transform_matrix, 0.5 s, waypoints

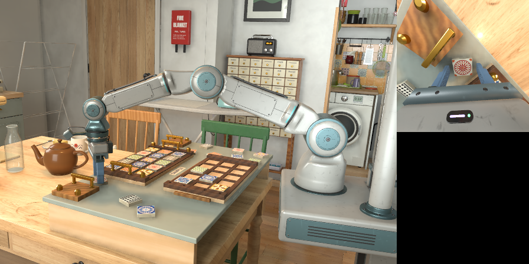R 750 93 135, 0 -1 -100, 61 -80 1, 64. Base. Camera 201 1093 556, 21 -95 -23, -97 -23 4
matrix: 0.796 0.605 0.002 0.750 0.605 -0.796 -0.008 0.093 -0.003 0.008 -1.000 0.135; gripper: 0.064
base: 0.000 0.000 0.000

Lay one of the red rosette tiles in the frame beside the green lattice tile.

matrix: 0.796 0.605 0.004 0.749 0.605 -0.796 -0.008 0.092 -0.002 0.009 -1.000 0.127
